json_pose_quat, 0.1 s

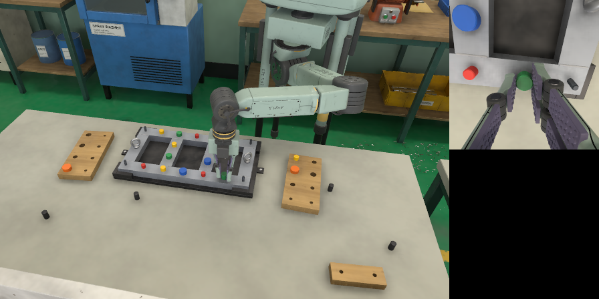R 714 -19 64, 0 0 -100, -39 92 0, 18. Base. Camera 1380 324 806, -67 -34 -66, -46 89 1
{"arm": {"position": [0.714, -0.019, 0.064], "rotation": [0.000, -0.199, 0.980, 0.001], "gripper": 0.018}, "base": [0.000, 0.000, 0.000]}

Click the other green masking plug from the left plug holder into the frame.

{"arm": {"position": [0.714, -0.019, 0.056], "rotation": [0.001, -0.199, 0.980, 0.001], "gripper": 0.000}}
